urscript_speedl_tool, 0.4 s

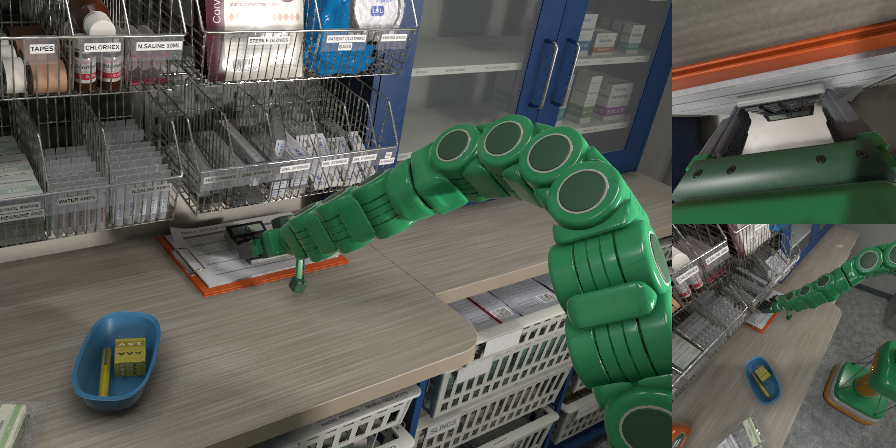R -62 681 1229, -45 58 68, -83 0 -55, 87. Camera 715, 5 45 89, 99 -12 0

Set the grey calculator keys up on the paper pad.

speedl(in_tool([0.004, -0.001, 0.004, 0.01, 0.01, -0.01]), a=5)
rq_move(0)
